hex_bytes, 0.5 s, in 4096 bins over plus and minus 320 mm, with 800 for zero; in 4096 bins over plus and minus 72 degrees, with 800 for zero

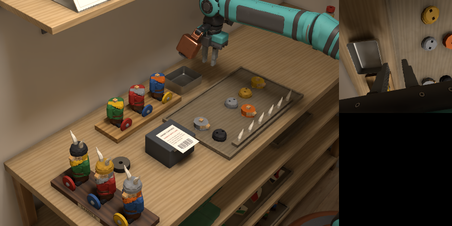R 172 897 1480, -1 100 0, 80 0 -60, 27. Base. Camera 1043, 2 61 79, 100 -3 0

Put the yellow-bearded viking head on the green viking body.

AB1A158FC7FD8077B9C18800800800
